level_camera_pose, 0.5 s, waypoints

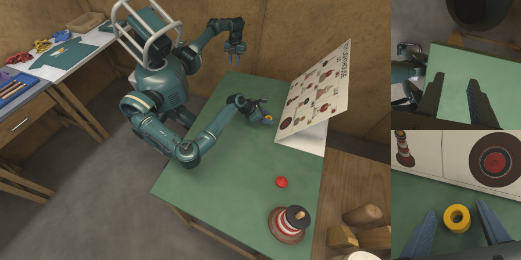R 258 681 557, 76 64 6, 7 0 -100, 53. L 146 625 940, 0 100 1, 89 1 -46, 32. Base. Camera 1506, -10 79 60, 99 13 0
R565670389576564506507500400053 L536656485500600501589501454032 B500500500

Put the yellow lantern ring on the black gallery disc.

R565672389576564506507500400047
